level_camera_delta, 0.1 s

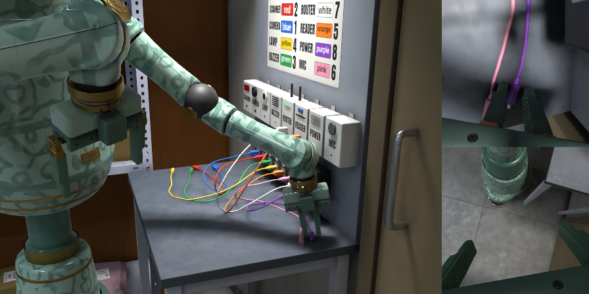R -177 229 627, -12 93 34, 72 -16 68, 110. L 223 558 1052, 18 98 -3, 98 -18 -10, 21. Base. Camera 1394, 0 30 95, 100 2 0

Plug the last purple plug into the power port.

R501500500500500500500 L501501500500500500479 B500500500
